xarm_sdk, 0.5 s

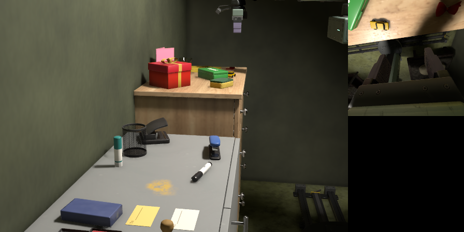R 550 -378 1173, 0 0 -100, 3 -100 0, 70. Base. Camera 452 1840 1286, 18 -95 -25, -98 -19 0
arm.set_servo_cartesian([549.7, -378.3, 1173.4, -180.0, 0.0, 1.8])
arm.set_gripper_position(633)
base.move(0.0, 0.0, 0.0)

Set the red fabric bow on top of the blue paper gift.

arm.set_servo_cartesian([557.7, -406.6, 1173.3, -179.9, 0.0, 19.2])
